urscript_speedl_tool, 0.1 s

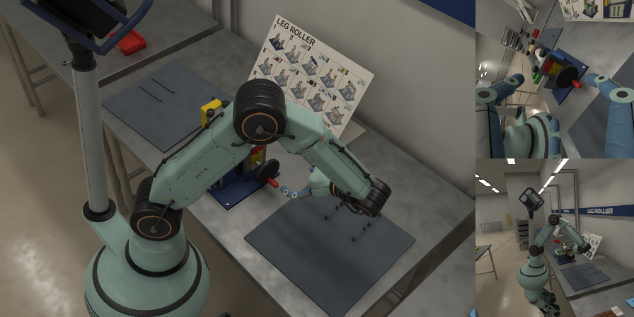R 159 1025 858, -57 45 69, 30 89 -34, 107, tips 0 -61 146, 53 31 147, -53 31 147. Base. Camera 2076, 0 75 66, 100 0 0

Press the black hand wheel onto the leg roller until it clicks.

halt
